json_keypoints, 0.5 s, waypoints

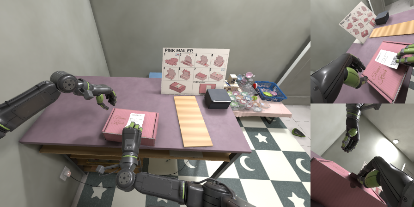R 441 133 901, 87 2 -50, 50 3 87, 0, tips 16 40 124, 21 50 126, 4 51 124, -13 46 121, -27 49 109. L 520 243 965, 0 -9 -100, -81 58 -6, 20, tips 15 -29 124, 21 -64 125, 4 -64 125, -12 -65 122, -27 -67 109. Base. Head 3 46. Camera 77 6 1430, 71 3 -71, 5 -100 0
{"right": {"points": [337.0, 130.1, 960.7, 436.0, 132.6, 892.2, 445.9, 133.2, 909.6], "thumb": [15.8, 39.5, 124.2], "index": [20.9, 50.2, 125.6], "middle": [3.8, 50.8, 124.4], "ring": [-12.7, 45.9, 121.0], "little": [-27.4, 49.0, 109.2]}, "left": {"points": [519.9, 254.3, 1084.1, 503.8, 254.8, 963.5, 536.3, 231.4, 965.7], "thumb": [14.7, -29.2, 124.1], "index": [21.0, -64.2, 125.0], "middle": [3.8, -64.4, 125.3], "ring": [-12.1, -64.8, 122.0], "little": [-27.3, -67.4, 109.5]}, "base": [0.0, 0.0, 0.000], "head": [0.050, 0.800]}

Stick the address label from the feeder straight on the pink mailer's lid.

{"right": {"points": [337.2, 129.9, 960.8, 436.1, 132.5, 892.3, 446.1, 133.0, 909.6], "thumb": [18.1, 51.0, 120.5], "index": [20.4, 43.0, 122.1], "middle": [4.8, 46.8, 121.4], "ring": [-11.7, 43.9, 120.0], "little": [-27.1, 49.2, 108.9]}, "left": {"points": [517.9, 157.1, 1048.1, 501.9, 157.5, 927.5, 534.6, 134.0, 929.8], "thumb": [14.8, -29.0, 124.2], "index": [21.0, -64.3, 125.1], "middle": [3.9, -64.6, 125.4], "ring": [-12.1, -64.7, 122.0], "little": [-27.4, -67.3, 109.4]}, "base": [0.2, 0.2, 0.000]}
